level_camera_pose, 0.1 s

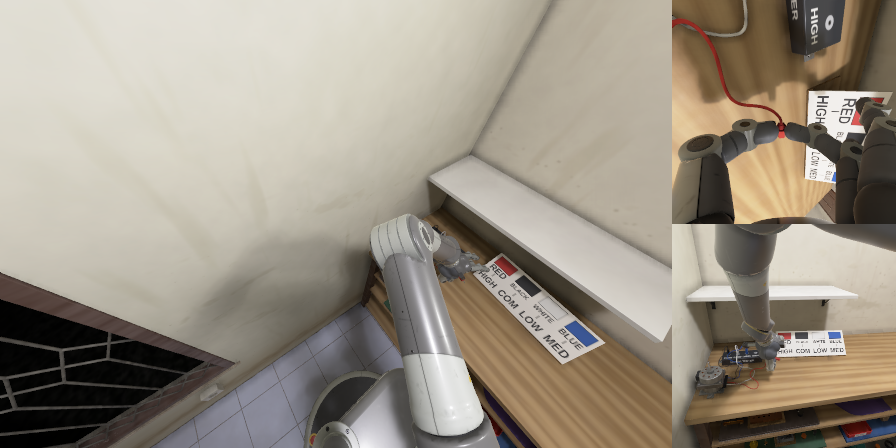R 523 876 421, 57 82 7, 78 -57 26, 6, tips 0 -18 158, 30 95 176, 0 11 161, -30 95 176. Base. Camera 955, 0 78 62, 100 0 0
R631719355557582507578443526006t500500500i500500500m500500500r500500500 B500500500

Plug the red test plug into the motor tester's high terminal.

R632718359552581527577442527000t500509494m500484490
